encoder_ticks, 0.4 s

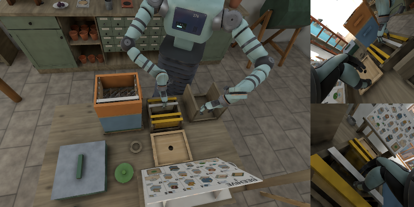R joints 57 27 -91 91 34 -59 91, 421 5 106, 0 0 -100, 87 49 0, 25, tips 13 20 105, 17 58 105, 3 58 105. L joints 40 62 -42 93 109 -66 -18, 489 261 264, 0 0 -100, -49 87 0, 31, tips 12 -18 104, 18 -61 105, 4 -61 105. Torso joints 341. Base. Camera 1032 82 985, -56 -12 -82, -33 94 8
2696,2354,1018,3082,2432,1375,3079,25,13,20,105,17,58,105,3,58,105,2502,2756,1575,3104,3294,1302,1841,31,12,-18,104,18,-61,105,4,-61,105,341,0,0,2048

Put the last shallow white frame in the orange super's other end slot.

2694,2354,1018,3079,2428,1379,3078,25,13,21,104,17,58,105,3,58,105,2502,2756,1575,3104,3294,1302,1841,31,12,-17,104,18,-61,105,4,-61,105,341,0,0,2048
